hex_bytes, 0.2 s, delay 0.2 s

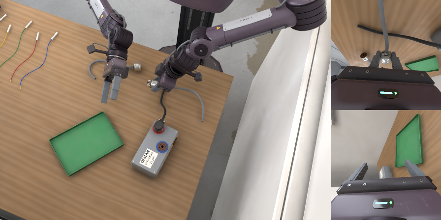R -136 920 495, -15 31 -94, -37 86 34, 110. L 19 987 590, -43 90 8, -21 -1 -98, 31. Camera 1053, 5 90 44, 100 -5 0

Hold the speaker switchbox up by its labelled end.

73B6DE94A69576564A0008388826DB7CD83C830FF8
